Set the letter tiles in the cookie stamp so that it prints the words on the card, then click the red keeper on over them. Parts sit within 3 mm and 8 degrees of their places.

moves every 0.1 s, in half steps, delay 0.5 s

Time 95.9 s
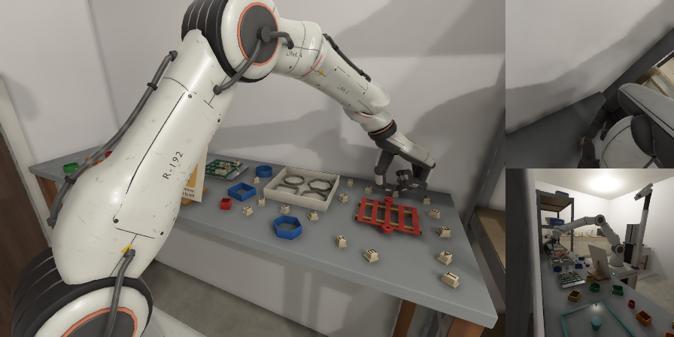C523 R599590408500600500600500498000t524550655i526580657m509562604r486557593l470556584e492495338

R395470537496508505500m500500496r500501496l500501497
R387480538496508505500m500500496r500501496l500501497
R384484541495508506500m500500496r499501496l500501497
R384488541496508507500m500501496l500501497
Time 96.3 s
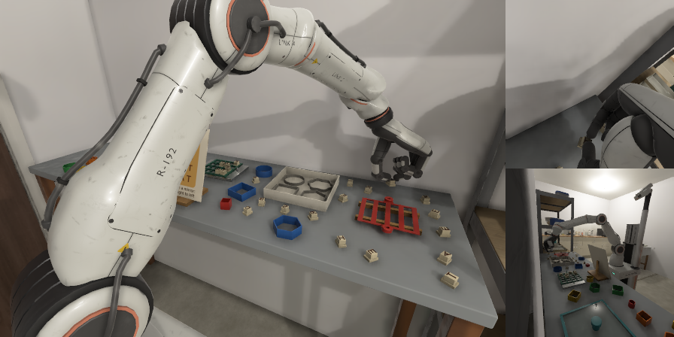C523 R591579410499600500600501495000t524550655i526580657m509562598r486557587l470557579e486491337

R384490541496508507500r499502498
R386492540496508507500m500502498l500501498
R383494540496508507500
R386496540496506507500r500502499
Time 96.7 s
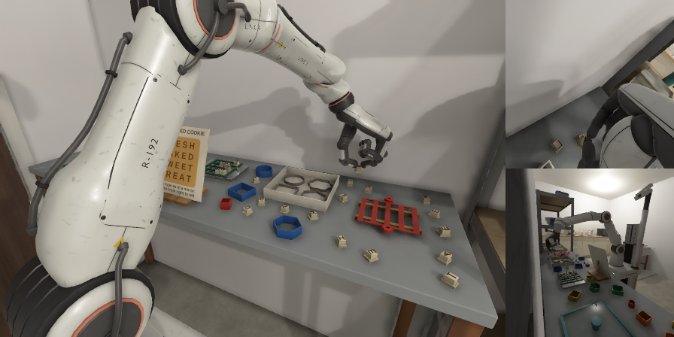C523 R568574419497600498599503489000t524550655i526580657m509562593r486558582l470558575e476487338

R386496540498506506500
R383498540498508506500
R386498540496508507500
R387502538498508509500
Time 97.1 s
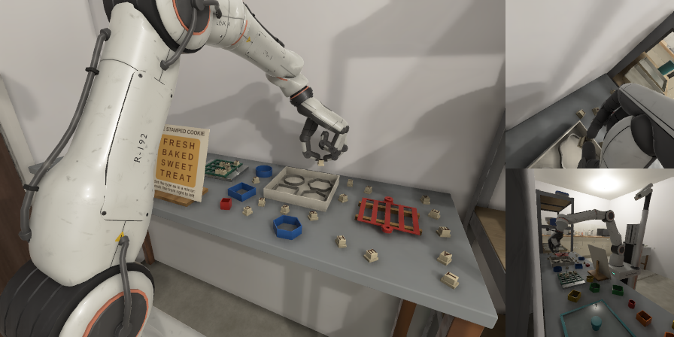C523 R543572428493600496598506482000t524550655i526580657m509564589r486560580l469559572e469486340

R386502540498508509500
R384504541498508509500
R387504541499508507500
R387506538499508507500
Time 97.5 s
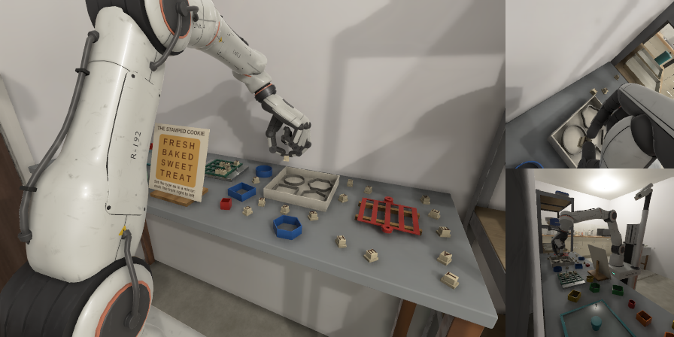C523 R518572437490599495597509477000t524550655i526580657m509564589r486561580l469559572e462487345

R384508538498508509500
R390514538498510509500
R394518536498510509500
R409522531498510509500
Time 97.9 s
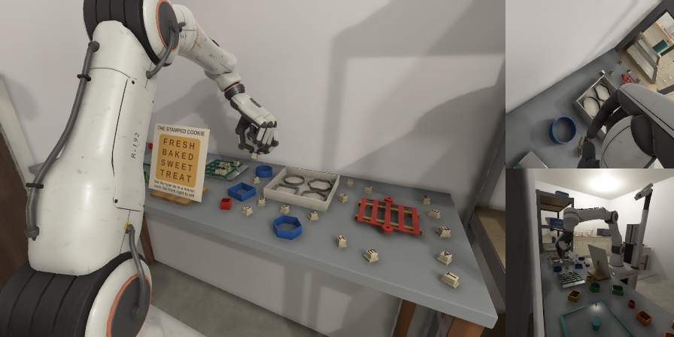C523 R494572446485599495595513471000t524550655i526580657m509564589r486561580l469559572e456491352

R430524525499508507500
R453526515500506506500
R469522508500504506500
R487512503
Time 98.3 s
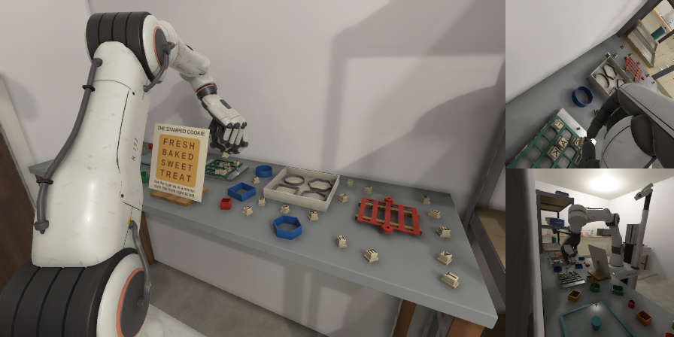C523 R469575454481598495592516464000t524550655i526580657m509564589r486561580l469559572e449499362

hold
R501498498
hold
hold
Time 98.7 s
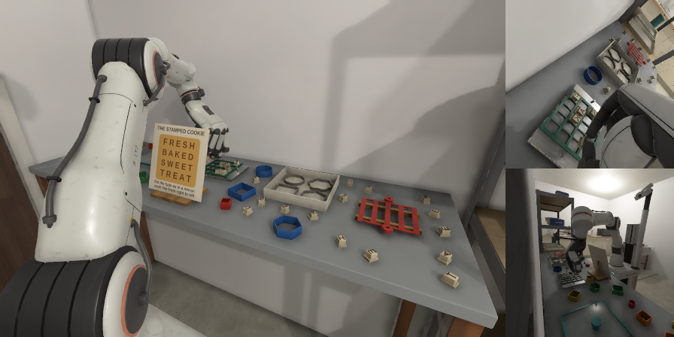C523 R457581459477597495589519459000t524550655i526580657m509564589r486561580l469559572e445505368

hold
R503498497
hold
R503496497
hold
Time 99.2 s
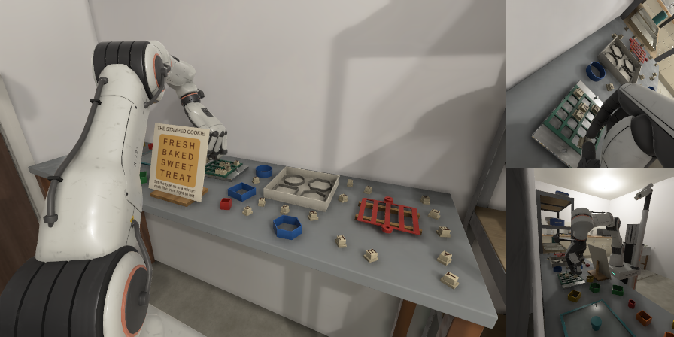C523 R457581459476597495589520459000t524550655i526580657m509564589r486561580l469559572e445506368

hold
hold
R501506498500504497500
R503514500498506496500
R501516498
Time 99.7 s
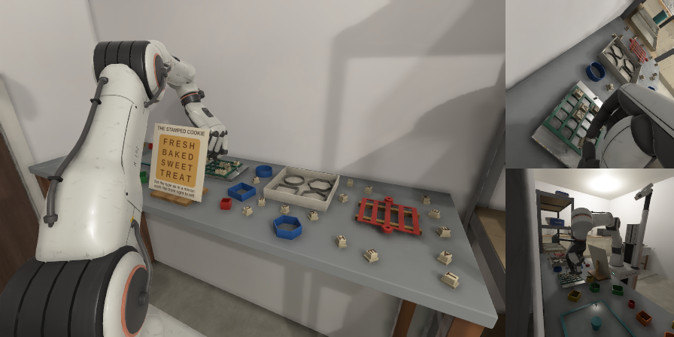C523 R457581459476597495589520459000t524550655i526580657m509564589r486561580l469559572e445506368

R503512497
R501506496
R501504498
R504502498
R508500499
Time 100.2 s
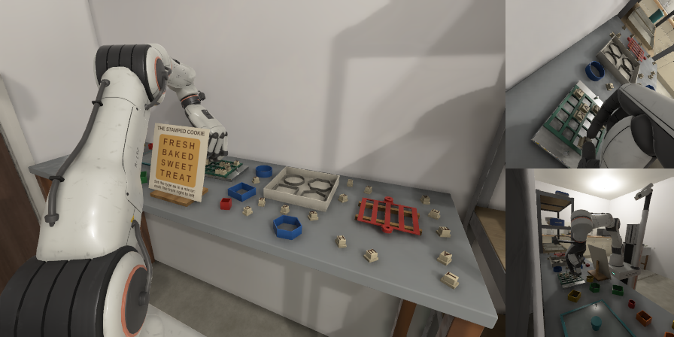C523 R457584459478597495588518456000t524550655i526580657m509564589r486561580l469559572e445507369

R506500500501502498500
R501502498501502496500
R497502497502500488500
R495502496504498483500
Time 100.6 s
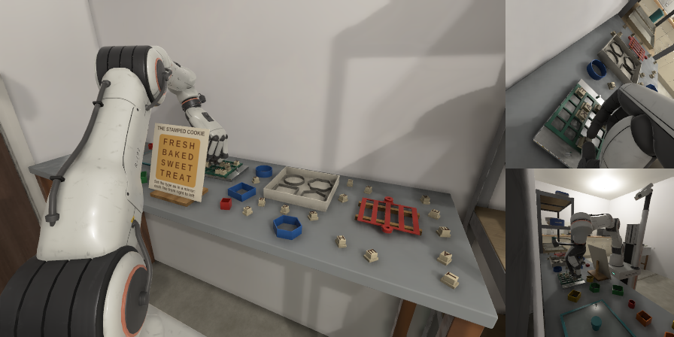C523 R458585459478597495588518456000t524550655i526580657m509564589r486561580l469559572e445507369

R495502496503500487500
hold
R501500498
hold
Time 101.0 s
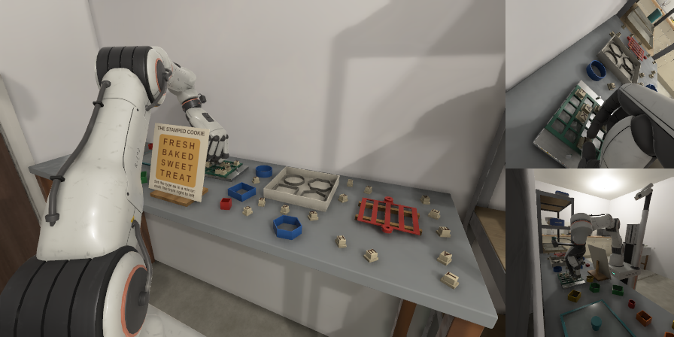C523 R458585459482598496589515456000t524550655i526580657m509564589r486561580l469559572e444507369

Rt501507498i501495498
Rt500502499i500498499
R503500497500502500500t500499500i500501500
Rt500498500i500502500
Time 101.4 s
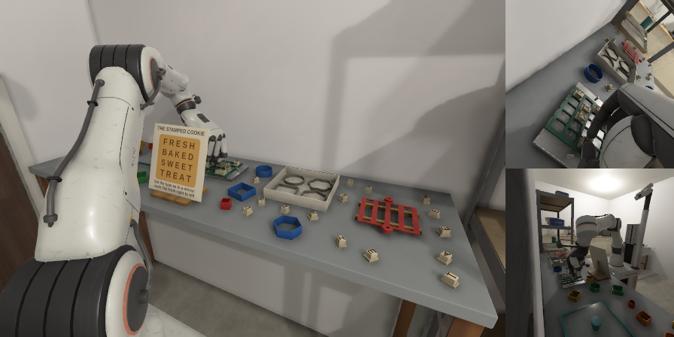C523 R458586459487599497589510456000t524550655i526580657m509564589r486561580l469559572e443507369

R500496497500502500500t501500500i500501500
R501478498500500500500t500499500i500501500
R507456498500498500500t500496500i499504500
R535448490501500498500t500496500i499506500m500498507r500497504l501498505
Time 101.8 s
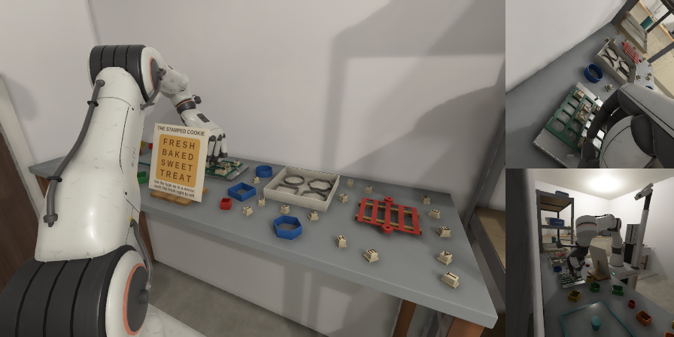C523 R458586459487599497589510455001t524550655i526580656m509564589r486561580l469559572e443507369

R566456477501506496500t500498500i499505500m500499508r500497509l500498504
R585470454501510496500m500500508r500497509l501497508
R588480433500512497500i500501500m500500504r500500503l501499504
R585486420501510496500m500500503r500500503
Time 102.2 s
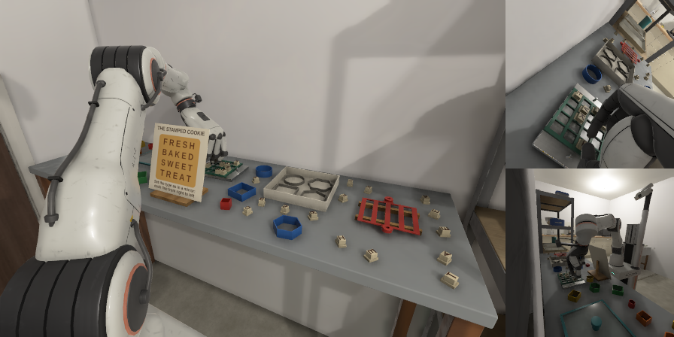C523 R459582459488599497589510455004t524548655i526582657m509564589r486561580l469559572e443507369

R582492415500510494500t501500500m500500503r500500503l500500502
R580496411500510494500m500500503
R577498408500510494500m500500503r500500503l500500502
R573498404500510494500m500500503l501500503
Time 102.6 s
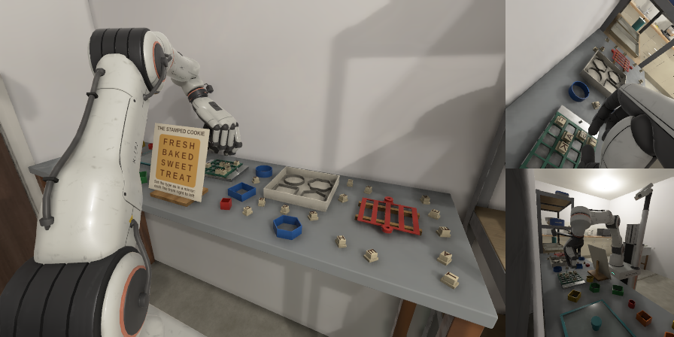C523 R475575451490599498586508450008t524545655i525587657m509563599r486557589l470556580e449498361

R567500405497510495500m500500503r500500502
R568502400497510495500
R564506399497510495500
R555508397498510493500
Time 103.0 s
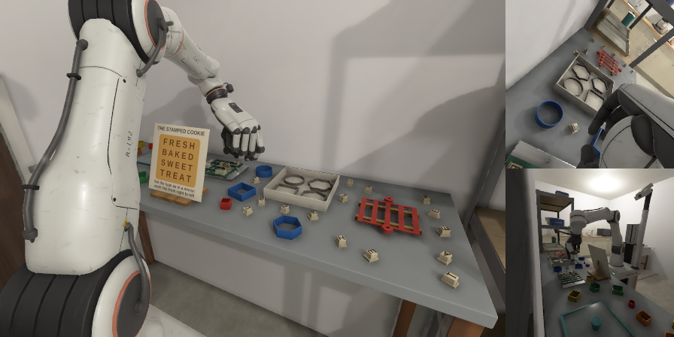C523 R493574432493600500583506444008t525545655i525588657m509562602r486557592l469556582e454487346

R547512401498510493500
R536514413498510496500
R526516428498508496500
R515518448498506496500
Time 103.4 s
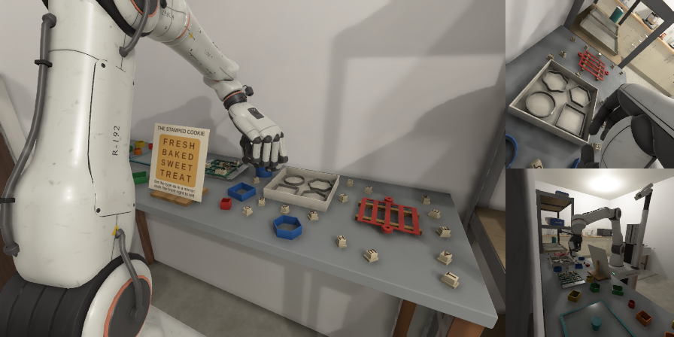C523 R507575411495600500579504438008t525545655i525588657m509562605r486557594l470556584e456480331

R509516468
R503510484
R501504493
hold
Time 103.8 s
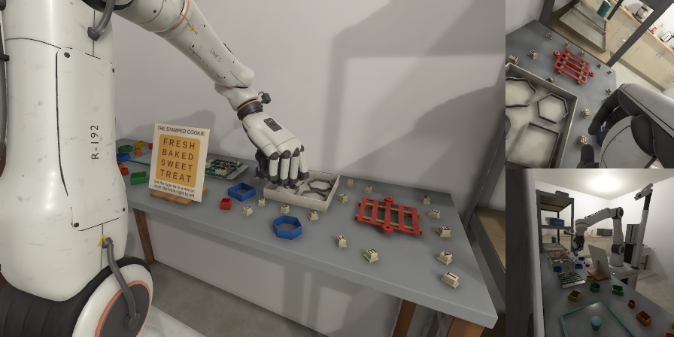C523 R516578393498600501575502433008t525545655i525588657m509562605r486557594l470556584e456477319

hold
hold
hold
R500500500
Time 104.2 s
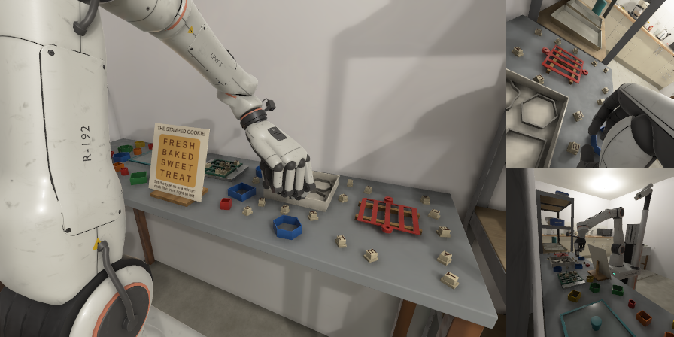C523 R517581388499600501574501432008t525545655i525588657m509562605r486557594l470556584e455476318

hold
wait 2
R502514501
R503528503
R502534501500498500500
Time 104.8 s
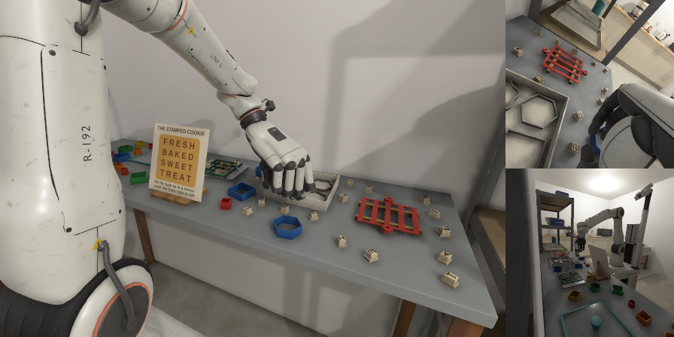C523 R517581388500600500574500432008t525545655i525588657m509562605r486557594l470556584e455476318

R500528500t500502500i500498500
R500522500t500502499i500498499r500500499
R501516498t500502500i500498500r500499500
R500510497t500504500i501495500
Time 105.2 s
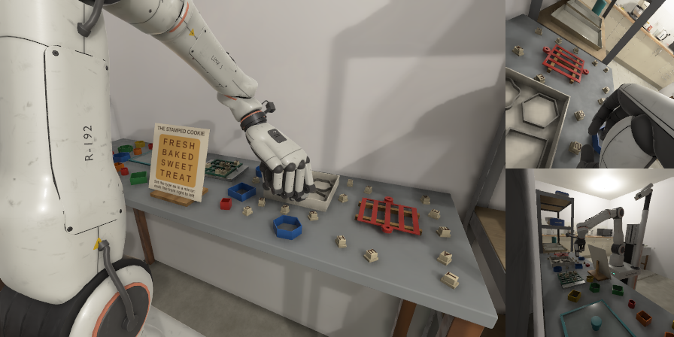C523 R517584389499600500574500432008t525545655i525588657m509562605r486557594l470556584e456477320

hold
Rt500503500i501495500
Rt499503500i500495500r500501500
Rt500503500i500495500
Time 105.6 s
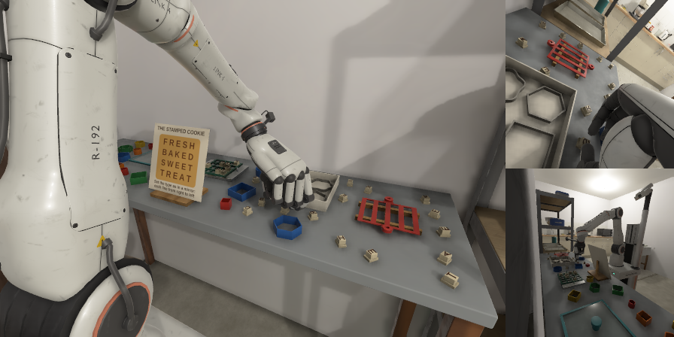C523 R517590389500600500574500433006t525547654i525586656m509562605r486557594l470556584e457477322

Rt500500499i500499499
R501496498t501503497i501497497m500500498r500500498l500500499
R500476500t501506496i501494496m500499495r500500496l500500496
R497454503500496500500t501507497i501493497r500500496l501500496
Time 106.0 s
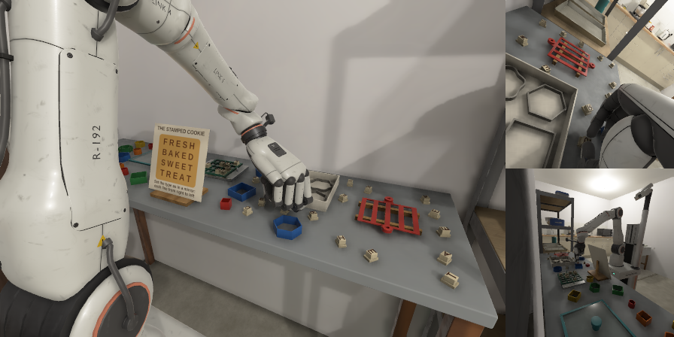C523 R517590389500600500574500433000t524551655i526580657m509562605r486557594l470556584e457477322

R490444518499476502500t501508497m500500495r500500496l501501496
R479448534499452504500m500500496r500500496l501501497
R470458551499436504500m500500496r500500496l501501497
R467470558499430504500m500500496r500501496l500501497
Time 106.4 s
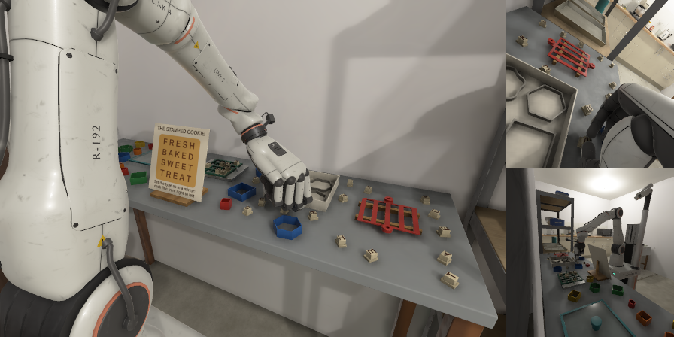C523 R517588389500600500574500433000t524550654i526580656m509562602r486557592l470556583e457477321

R463480566499426504500i501492496m500500496r499501496l500501497
R459484567499426504500m500500496r499501496l500501497
R458488569499428504500m500501496r499501496l500501497
R458490572499428504500
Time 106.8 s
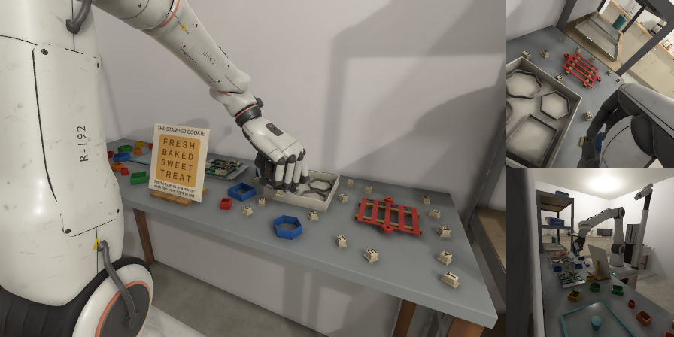C523 R513577396498600499591502459000t524551655i526580657m509562597r486557587l470557578e453475314

R458492572499428504500m500502498r500502498l500501499
R457492573499428504500
R458494572499430504500
R458496572499432504500r500502499
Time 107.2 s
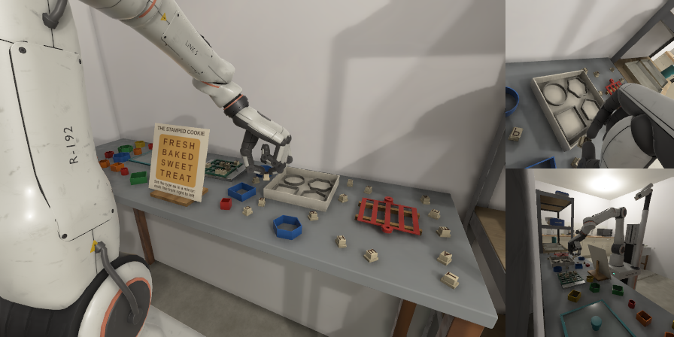C523 R505574411497600494599504512000t524550655i526580657m510562591r486558581l469559574e451475311

R458498569500434503500
R460500566500434503500
R463500563499434502500
R463502563500436500500
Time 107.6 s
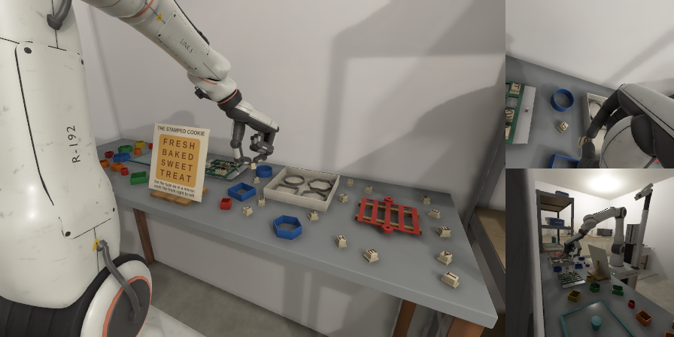C523 R496572426499599488579508561000t524550655i526580657m509564589r486560580l469560573e452475313

R463504560502438501500
R464504556499438502500
R465504554500436500500
R466506553500436500500
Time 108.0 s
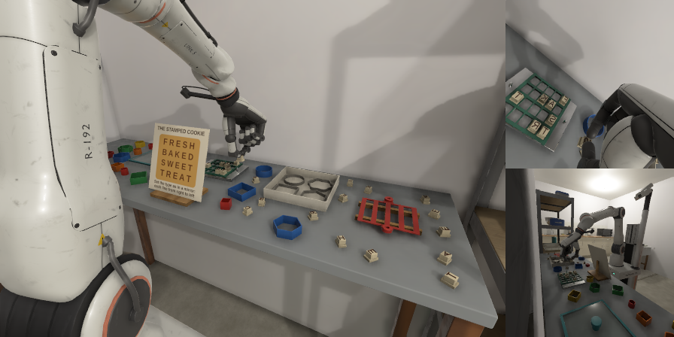C523 R487572441506599485539511592000t524550655i526580657m509564589r486561579l469560572e453477321

R469508550500436500500
R467512548500434500500
R471516544500432500500
R473518538500434500500
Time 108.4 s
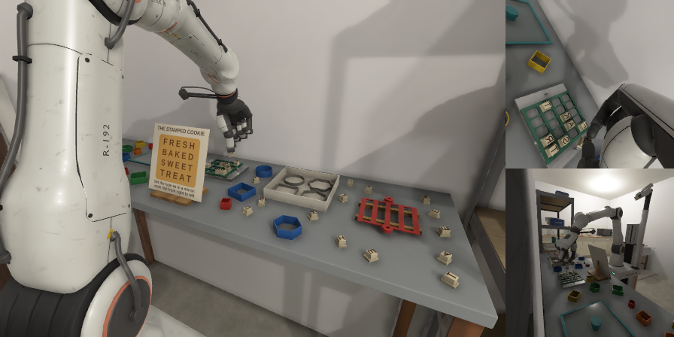C523 R479573454514598488492514599000t524550655i526580657m510564589r486561579l469560572e456480332

R480518530500442500500
R484520523501452498500
R490522515500466500500
R492522509500478500500
